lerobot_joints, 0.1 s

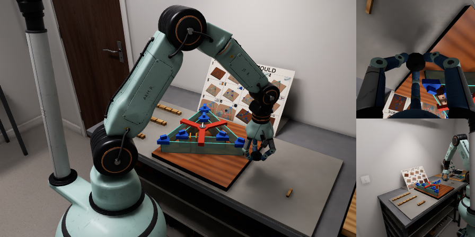R joints 32 25 107 6 42 -130, 394 -256 98, 1 0 -100, -6 100 0, 34, tips 0 -24 147, 21 12 146, -23 13 146. Torso joints 291. Base. Camera -403 -551 756, 66 54 -52, 61 -79 -5
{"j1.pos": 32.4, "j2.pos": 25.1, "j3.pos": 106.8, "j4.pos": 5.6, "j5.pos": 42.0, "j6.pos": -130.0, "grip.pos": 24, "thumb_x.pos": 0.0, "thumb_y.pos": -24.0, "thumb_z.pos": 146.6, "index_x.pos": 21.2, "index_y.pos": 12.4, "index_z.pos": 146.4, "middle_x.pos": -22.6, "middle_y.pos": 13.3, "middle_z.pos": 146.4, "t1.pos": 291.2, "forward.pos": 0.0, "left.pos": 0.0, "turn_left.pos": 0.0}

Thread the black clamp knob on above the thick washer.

{"j1.pos": 28.7, "j2.pos": 19.5, "j3.pos": 107.0, "j4.pos": 4.8, "j5.pos": 47.7, "j6.pos": -130.9, "grip.pos": 13, "thumb_x.pos": 0.0, "thumb_y.pos": -16.0, "thumb_z.pos": 143.6, "index_x.pos": 12.2, "index_y.pos": 7.4, "index_z.pos": 142.4, "middle_x.pos": -13.6, "middle_y.pos": 7.3, "middle_z.pos": 142.4, "t1.pos": 291.2, "forward.pos": -0.1, "left.pos": -0.1, "turn_left.pos": 0.0}
